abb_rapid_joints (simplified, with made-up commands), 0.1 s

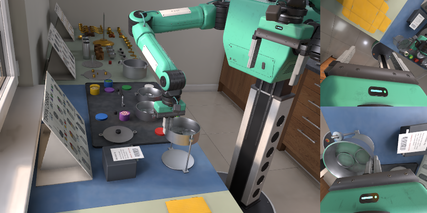R joints 82 20 -106 98 -100 72 7, 528 -20 916, -1 1 -100, 96 -27 -1, 3. L joints 112 59 -87 104 -73 107 -132, 531 333 1286, 0 -1 -100, 0 -100 1, 110. Torso joints 735. Base. Camera 1168 691 1504, -57 -68 -46, -80 60 10
T_ROB_R: MoveAbsJ [82.4,19.8,-106.1,97.9,-99.8,72.2,6.5], v10, fine, tool0;
T_ROB_R: g_MoveTo 3.5;
T_ROB_L: MoveAbsJ [111.6,58.8,-87.1,104.2,-73.2,107.3,-131.6], v10, fine, tool0;
T_ROB_L: g_MoveTo 110.0;
Set_torso [735.4];
Set_base [0.0,0.0,0.0];

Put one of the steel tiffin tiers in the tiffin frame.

T_ROB_R: MoveAbsJ [79.1,18.8,-107.7,95.1,-102.5,69.6,5.9], v200, fine, tool0;
T_ROB_R: g_MoveTo 0.0;
T_ROB_L: MoveAbsJ [111.6,58.7,-87.1,104.2,-73.2,107.3,-131.7], v10, fine, tool0;
